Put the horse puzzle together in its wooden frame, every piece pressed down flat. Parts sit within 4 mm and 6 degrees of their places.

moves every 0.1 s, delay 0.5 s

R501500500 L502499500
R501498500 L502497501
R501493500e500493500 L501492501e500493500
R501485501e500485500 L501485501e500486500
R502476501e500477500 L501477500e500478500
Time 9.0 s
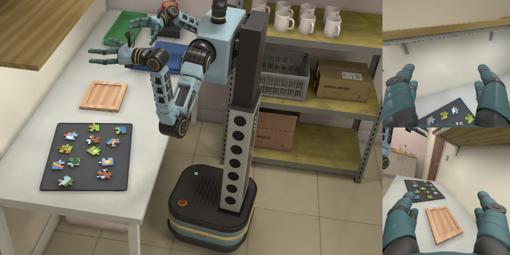C538 R451775789443507418421467553112t519434631i519566631m481566631r481434631e551804844 L428725653408507537538512592112t519566631i519434631m481434631r481566631e494796638

R502469501e499473501 L502470500e499471498
R502466500e498471502 L502466500e498467497
R501468500e498471501 L502467500e499468498
R501470500e499471500 L501470500e500471499
R501472500e500472500 L501471500e500472500
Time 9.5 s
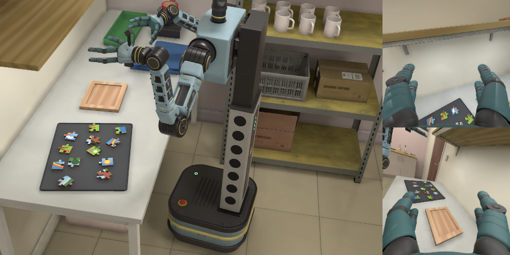C538 R451773789443507418421467553112t519434631i519566631m481566631r481434631e551802844 L428723653408507537538512592112t519566631i519434631m481434631r481566631e494794637

R501472500e500472500 L501472500e500473501
R501471500e500472500 L502471501e500472500
R502472500e500472500 L502471501e500473501
R502472500e500472500 L502472501e500472500
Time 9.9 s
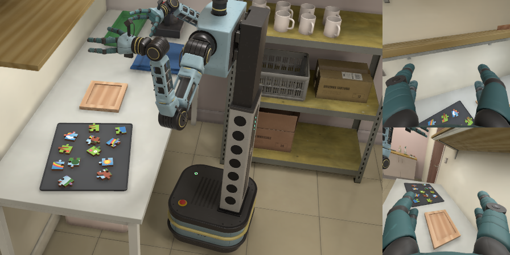C538 R451763789443507418421468553112t519434631i519566631m481566631r481434631e551793845 L428713653408507538538512592112t519566631i519434631m481434631r481566631e494784636

R502472501e500473500 L502472500e500473500
R501473501e500473500 L502473500e501474500
R501474501e500474499 L501474500e501475501
R501479500e502475497 L501479500e502479504
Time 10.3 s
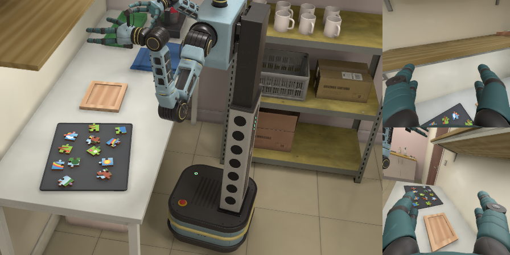C538 R451754789443507418421468553112t519434631i519566631m481566631r481434631e551784845 L428704653408507538538512592112t519566631i519434631m481434631r481566631e494775636

R501486500e502482497 L501486501e502486504
hold
L502497501
hold
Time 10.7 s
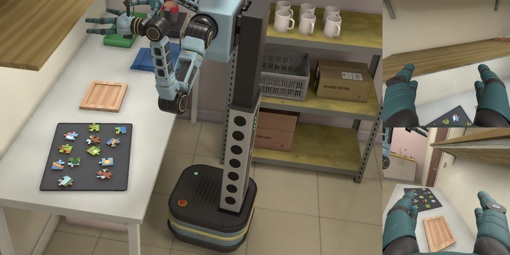C538 R451745789443507418421468553112t519434631i519566631m481566631r481434631e551775845 L428695653408507537538512592112t519566631i519434631m481434631r481566631e494766636

hold
R502500501
R502505505501501499500
R503520516502504497500e511505493
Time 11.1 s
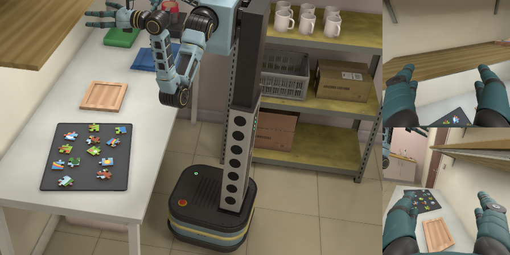C538 R451739789443507418421467553112t519434631i519566631m481566631r481434631e551769844 L428690653408507537538512592112t519566631i519434631m481434631r481566631e495760638

R505542533504507493500e522510484
R513568550505511488500e535514474
R528592565508513482500e548513467
R550612573509515476500e558508462
R574622574510514471500e563501459
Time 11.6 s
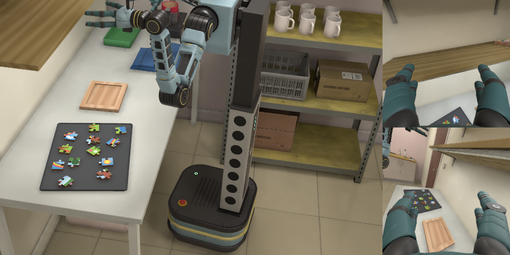C538 R451740789442508419421468553112t519434631i519566631m481566631r481434631e552769844 L428690653408507537538512592112t519566631i519434631m481434631r481566631e494760638

R594619567509513468500e563493459
R604604555508510468500e557487463
R599581541506507472500e547484470
R576554526504505479500e533486480
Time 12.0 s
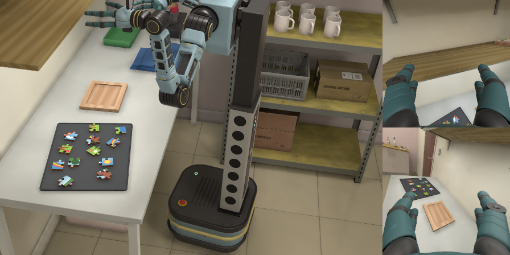C538 R455762806435521427424474560112t519434631i519566631m481566631r481434631e561772838 L428690653408507538538512592112t519566631i519434631m481434631r481566631e494760638

R546529514502502487500e519490489
R521512506
hold
hold
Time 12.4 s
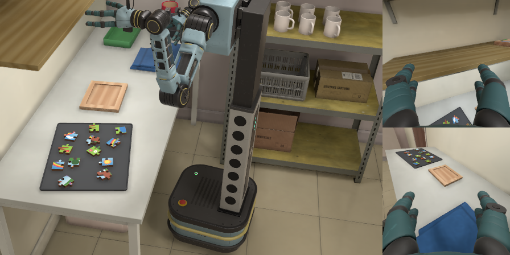C538 R482800828437548439428492569112t519434631i519566631m481566631r481434631e582772825 L428690653408507538538512592112t519566631i519434631m481434631r481566631e494760638

hold
R501500500
hold
L501499500
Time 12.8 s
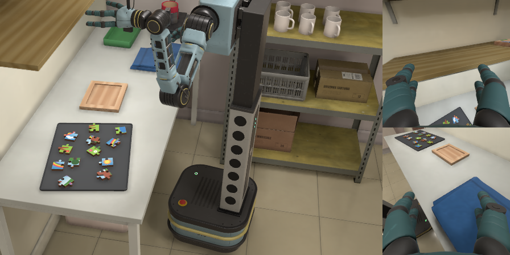C538 R498810833442558442429500571112t519434631i519566631m481566631r481434631e590768820 L428690653408507538538512592112t519566631i519434631m481434631r481566631e494760638

B501503503
B503509511
B505517521
B507526530
B509534539
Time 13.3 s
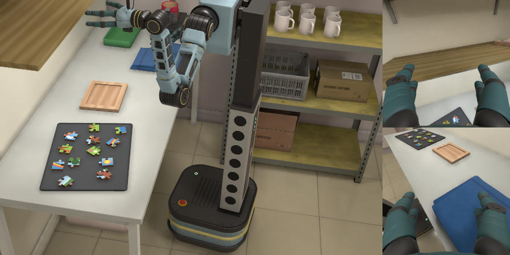C538 R498810833443559442429500570112t519434631i519566631m481566631r481434631e590768820 L428690653408507537538512592112t519566631i519434631m481434631r481566631e494760638

B511541547
B512547554
B513552561
B513557567
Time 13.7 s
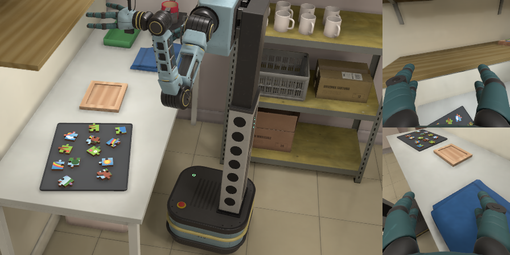C538 R492810828445558440426500568112t519434631i519566631m481566631r481434631e586768818 L429689645406507534534513593112t519566631i519434631m481434631r481566631e495760633

B514562572
B515565575
B515567578
B515568579
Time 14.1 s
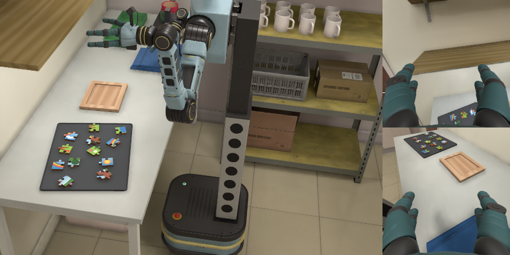C538 R470810803454559433417500556112t519434631i519566631m481566631r481434631e566768808 L434689612402507520521512597112t519566631i519434631m481434631r481566631e501760613

B515569579
B516568578
B515566577
B515563573
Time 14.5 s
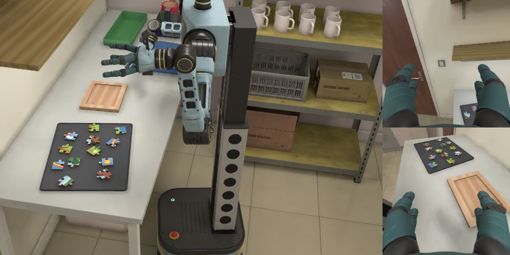C538 R445810761470559425407500538112t519434631i519566631m481566631r481434631e539768787 L450690567400507499500512599112t519566631i519434631m481434631r481566631e515760583

B514559568
B513554563
B511548557
B510542549
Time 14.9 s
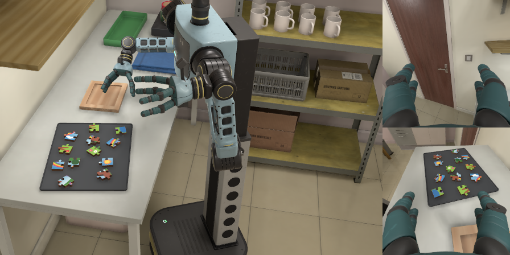C538 R429810710487559420401500516112t519434631i519566631m481566631r481434631e515768758 L478690523403507476477512597112t519566631i519434631m481434631r481566631e538760553

B509535541
B508528533
B506520524
B504512514
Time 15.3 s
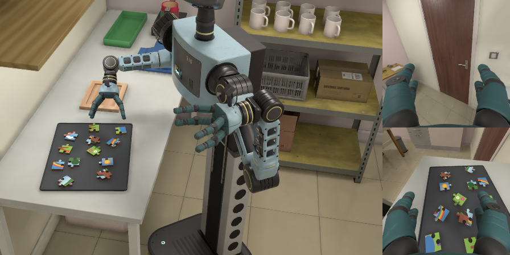C538 R425810666503559419400500496112t519434631i519566631m481566631r481434631e499768728 L510690491409507458459512590112t519566631i519434631m481434631r481566631e563760532

hold
hold
hold
hold
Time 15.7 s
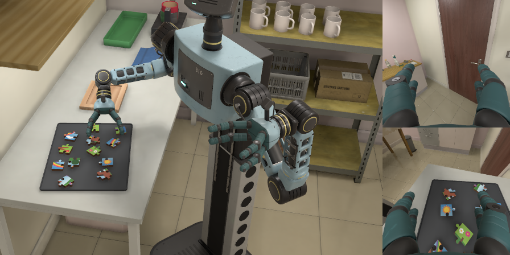C538 R427810640512559420401500485112t519434631i519566631m481566631r481434631e493768708 L531690476415507448449512585112t519566631i519434631m481434631r481566631e581760522

hold
R501502499t500502500i500498500m500498500r500502500
R501505500t500512500i500488500m500488500r500512500
R501511500
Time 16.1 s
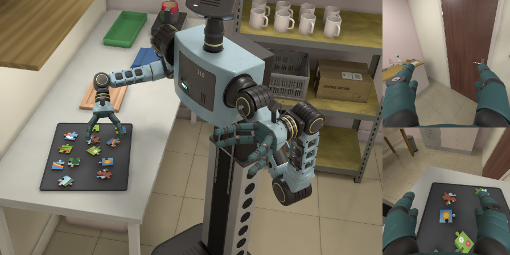C538 R427810637514559420401500483112t519434631i519566631m481566631r481434631e492768704 L533689475416507447448512584112t519566631i519434631m481434631r481566631e585760520

R501517500t500511500i500489500m500489500r500511500
R501525500t500511499i500490499m500490499r500510499
R501531499t500511500i500489500m500489500r500511500
R501535499t500511500i500489500m500489500r500511500
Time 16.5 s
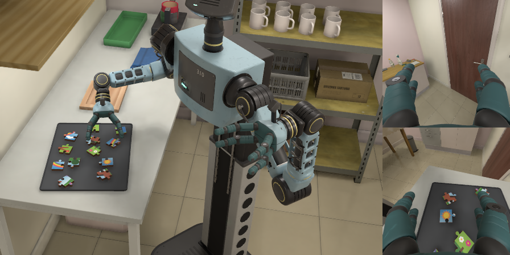C538 R427810637514559420401500483112t519436631i519565631m481565631r481435631e492768704 L533690474416507447448512584112t519566631i519434631m481434631r481566631e584760520

R502536499t500505500i500490500m500490500r500510500
R502532499t500505500i500496500m500496500r500504500
R502527500i500496500m500496500r500504500
R501519500t500504500i500495500m500495500r500505500
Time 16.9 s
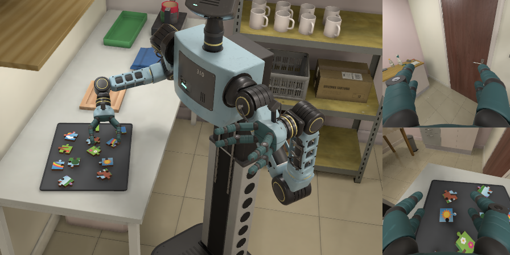C538 R427816637514558420401500483083t519451631i519550631m481550631r481450631e492769703 L533690475416507447448512584112t519566631i519434631m481434631r481566631e584760520

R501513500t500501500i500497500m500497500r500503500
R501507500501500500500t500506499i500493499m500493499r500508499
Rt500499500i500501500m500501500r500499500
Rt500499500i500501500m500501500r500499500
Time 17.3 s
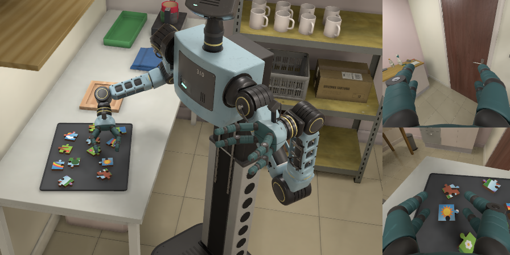C538 R428827636514558420401500483065t519460631i519541631m481541631r481459631e491772700 L533690475416507447448512584112t519566631i519434631m481434631r481566631e584760520

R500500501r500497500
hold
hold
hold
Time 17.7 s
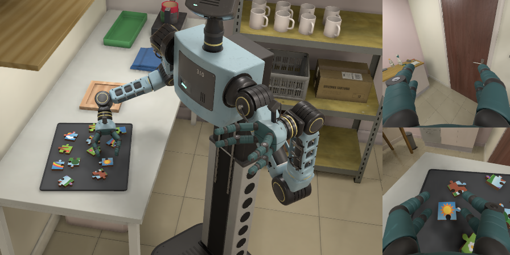C538 R428832636514559420401500483055t519464631i519536631m481536631r481465631e490773698 L533690475416507447448512584112t519566631i519434631m481434631r481566631e584760520

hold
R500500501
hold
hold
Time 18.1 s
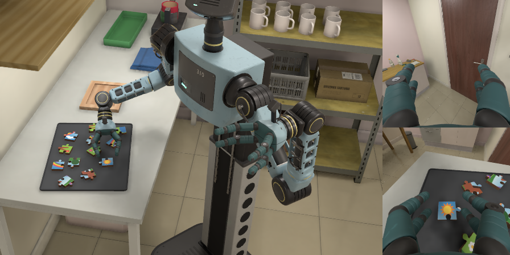C538 R428832636514559420401500483059t519462631i519537631m481537631r481462631e490773698 L533690475416507447448512584112t519566631i519434631m481434631r481566631e584760520

R499506502t500502500i500497500m500497500r500503500
R499513503t500507499i500490499m500490499r500510499
R499517503t500503500i500496500m500496500r500504500
R499517502t500508499i500488498m500488498r500512498
R500513501500500501500t500499500i500503500m500503500r500498500
R500509500
R500505500t500496501r500494501
hold
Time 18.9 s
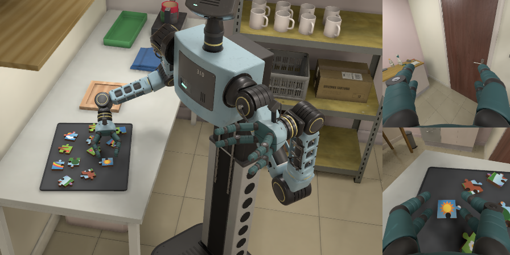C538 R428834636514559420401500483051t519466631i519533631m481533631r481467631e489773698 L533690475416507447448512584112t519566631i519434631m481434631r481566631e584760520

hold
R501501501
hold
Rr500498500
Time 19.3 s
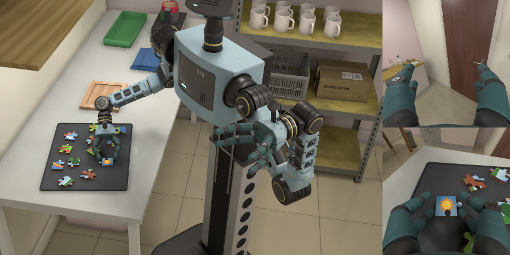C538 R428838637513559420401500483050t519467631i519533631m481533631r481468631e488774696 L533690475416507447448512584112t519566631i519434631m481434631r481566631e584760520

Rt500505500i500495500m500495500r500504500
Rr500505500
Rt500505499
Rt500505500i500495500m500495500r500505500
Rt500505500i500495500m500495500
Rt500501500i500499500m500499500r500501500
Rt500503499i500494499m500494499r500507499
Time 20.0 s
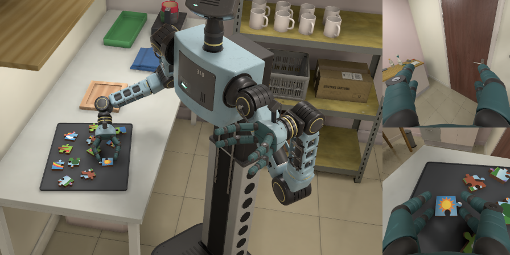C538 R428839637513559420401500483049t519467631i519533631m481533631r481467631e488774696 L533690475416507447448512584112t519566631i519434631m481434631r481566631e584760520

Rt500507498i500488497m500487497r500514497
Rt500512496i500481494m500480494r500522494
Rt500509497i500485495
R500498501t500495502i500508502m500499500r500504500
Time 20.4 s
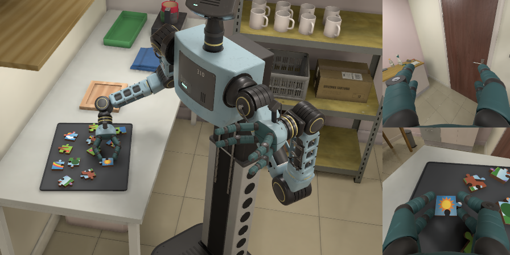C538 R428838637513559420401500483038t519473631i519527631m481528631r481469631e488774696 L534690475416507447448512584112t519566631i519434631m481434631r481566631e584760520

R500494501m500499501r500505501
R499487502i500513504
R499481505500502500500r500506500
R498478511500505500500m500495499r500507499
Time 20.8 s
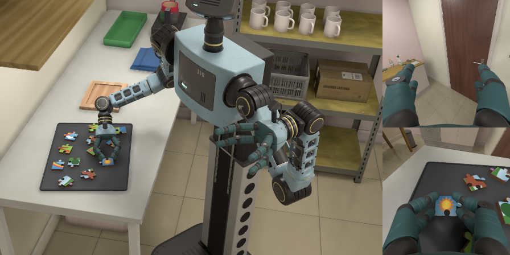C538 R428839637513559420401500483016t519482628i519514627m481526631r481471631e488774696 L533690475416507447448512584112t519566631i519434631m481434631r481566631e584760520

R496478519500510500500
R494481528499515500500m500494499r500507499
R491484538499519500500m500493499
R490487545499523500500r500508499
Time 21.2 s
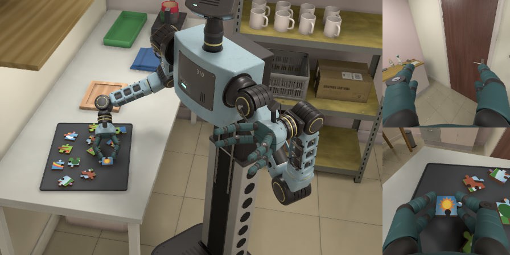C538 R428836637513559420401500483032t519475631i519524630m481529632r481472632e489774697 L533690475416507447448512584112t519566631i519434631m481434631r481566631e584760520

R489490548500525500500m500492498
R489494549500526500500m500491498r500508498
R488497549500526500500r500509498
R488499550500526500500m500490498
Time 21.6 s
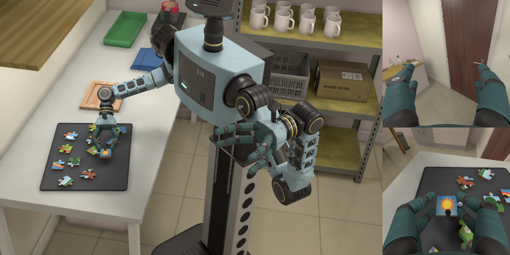C538 R426829643504559419400500495034t519475631i519525631m481529632r481472632e493771700 L533690475416507447448512584112t519566631i519434631m481434631r481566631e584760520

R488500550500526500500
R488500550500526500500m500489498r500510497
R489500549500526500500
R488500549500526501500m500488497r500511497
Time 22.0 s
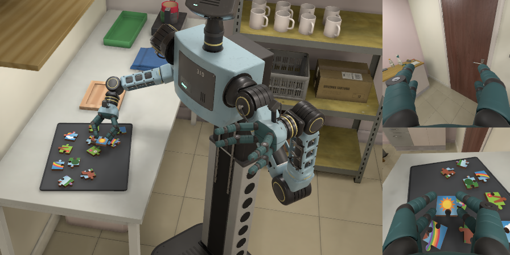C538 R421826658482559421402500522034t519475631i519525631m481529632r481472632e502769701 L533690475416507447448512584112t519566631i519434631m481434631r481566631e584760520

R488500549500526501500m500487497
R488500549501526500500
R488501549501526500500m500486497r500512497
R488501549501526500500
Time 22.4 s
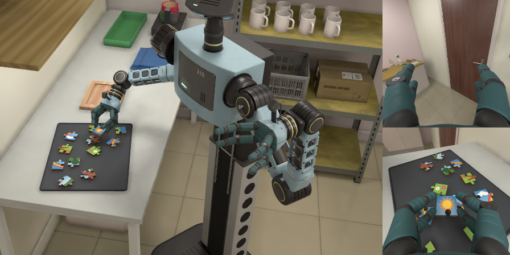C538 R416826674461559429413500549034t519475631i519525631m481528632r481473632e507768699 L533690475416507447448512584112t519566631i519434631m481434631r481566631e584760520

R488500549500526500500
R488500549500526500500m500485496r500513496
R488500548500526500500
R487501549500526500500m500484496r500514496
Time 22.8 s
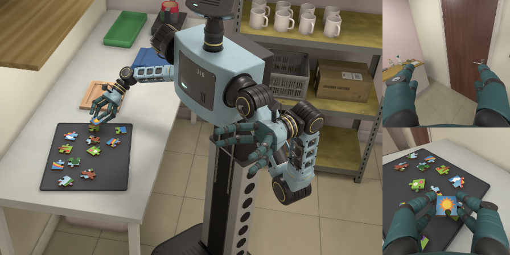C538 R411826690442559444430500572034t519475631i519525631m481528632r481473631e510768697 L533690475416507447448512584112t519566631i519434631m481434631r481566631e584760520

R487502549501527501500
R487504549501527500500m500484496
R487506548501527500500r500515496
R488508545500525500500m500483495
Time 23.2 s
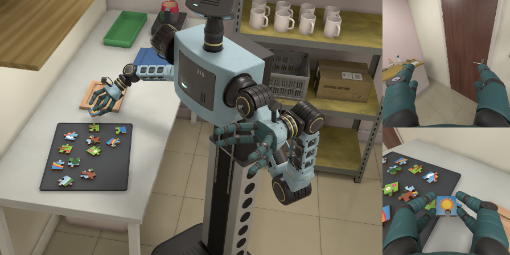C538 R407826707429559462453500588034t519475631i519525631m481528631r481472631e511769696 L533689475416507447448512584112t519566631i519434631m481434631r481566631e584760520

R489509539500521500500r500516496
R491509531501516500500m500482495e487502504
R494509521501512500500r500517496
R496507513m500482495
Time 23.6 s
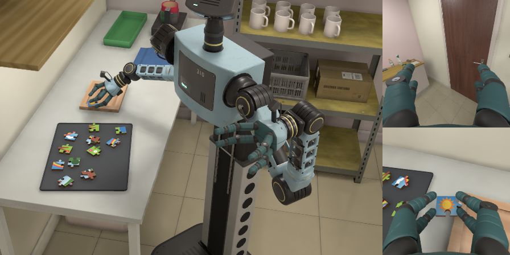C538 R402827723421559485481500598034t519475631i519525631m481528631r481472631e509770696 L533689475416507447448512584112t519566631i519434631m481434631r481566631e584760520

R498505506500504500500m500481495r500518496
hold
Rr500519496
R500500500m500481495r500519495
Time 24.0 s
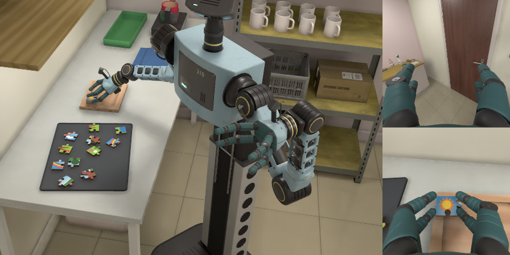C538 R398830736419559503504500600034t519475631i519525631m481527631r481472631e504771696 L533689475416507447448512584112t519566631i519434631m481434631r481566631e584760520

Rm500480495r500520495
hold
R500502503499499496500m500480494r500521494
R499505505499498493500
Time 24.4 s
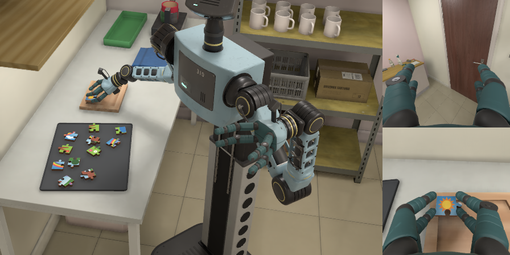C538 R397831738419559507508500600034t519475631i519525631m481527631r481472631e502772697 L533689475416507447448512584112t519566631i519434631m481434631r481566631e584760520

R498505505m500479494
R499505503499499496500r500522494
R499504501
R500504500m500479493r500523493
R500504500m500478493
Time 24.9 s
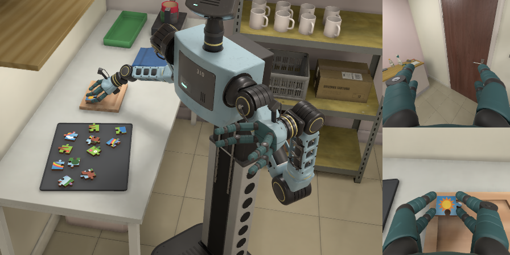C538 R397831738421560506508500600034t519475631i519525631m481527631r481472632e502771697 L533690475416507447448512584112t519566631i519434631m481434631r481566631e584760520

R500505500
R500505500r500524492
R500505500
Rm500477492
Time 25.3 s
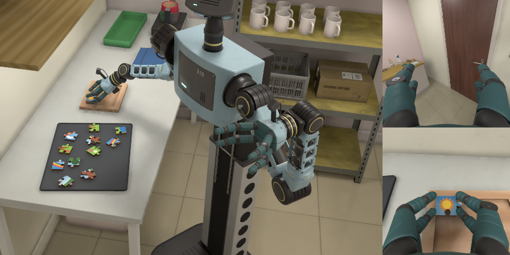C538 R397833739423564505507501600034t519475631i519525631m481527632r481472632e500770699 L533689475416507447448512584112t519566631i519434631m481434631r481566631e584760520

Rr500525492
hold
hold
Rt500487500i500513500m500488495r500513495
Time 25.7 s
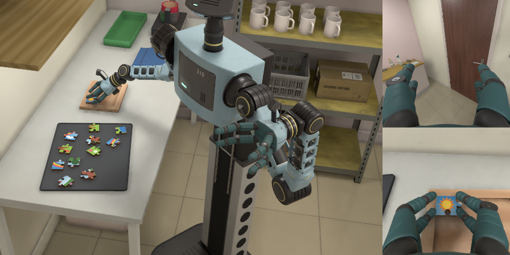C538 R397835739423564505507501600034t519475631i519525631m481527632r481472632e499771699 L533689475416507447448512584112t519566631i519434631m481434631r481566631e584760520

R500500501500500499500m500491496r500511495
Rm500493496r500509496
Rm500494497r500507497
R500500500m500496498r500504498
Rm500497499r500502499
R500499500m500499500r500501500
